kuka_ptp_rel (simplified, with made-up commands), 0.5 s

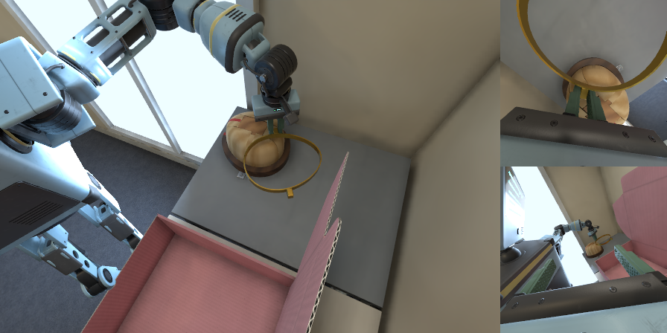R joints 74 32 -22 106 -50 75 -21, 396 -97 1323, -25 97 -7, 95 23 -21, 110. L joints 78 113 -77 97 -80 75 -43, 234 677 1007, 4 -1 -100, -46 -89 -1, 14. Torso joints 486. Base. Camera 583 386 1596, -44 25 -86, 58 81 -6

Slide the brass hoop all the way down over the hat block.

R: PTP_REL {A1 0.25, A2 0.00, A3 0.03, A4 0.05, A5 0.01, A6 -0.03, A7 0.14}
L: PTP_REL {A1 -0.93, A2 8.79, A3 -1.50, A4 13.46, A5 -0.85, A6 -4.42, A7 30.82}
L: GRIP(0.5)
